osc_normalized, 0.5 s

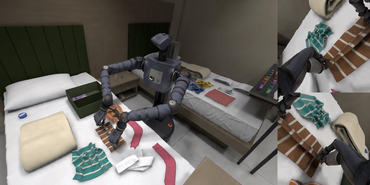R 627 -138 631, -20 -9 -98, 98 -8 -20, 0, tips 15 43 124, 23 53 126, 5 54 124, -13 47 122, -28 49 110. L 674 68 630, -15 17 -97, -92 34 20, 0, tips 17 -39 125, 22 -53 126, 5 -50 126, -13 -47 122, -28 -49 110. Base. Camera 1055 478 1437, -68 -47 -56, -60 79 7

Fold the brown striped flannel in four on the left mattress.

[0.109, -0.025, -0.111, 0.014, 0.086, -0.014, 1.00, 0.000, 0.000, 0.000, 0.000, 0.000, 0.000, 0.000, 0.000, 0.000, 0.000, 0.000, 0.000, 0.000, 0.000, 0.000, 0.112, -0.025, -0.106, 0.027, 0.082, 0.014, 1.00, 0.000, 0.000, 0.000, 0.000, 0.000, 0.000, 0.000, 0.000, 0.000, 0.000, 0.000, 0.000, 0.000, 0.000, 0.000, 0.000, 0.000, 0.000]
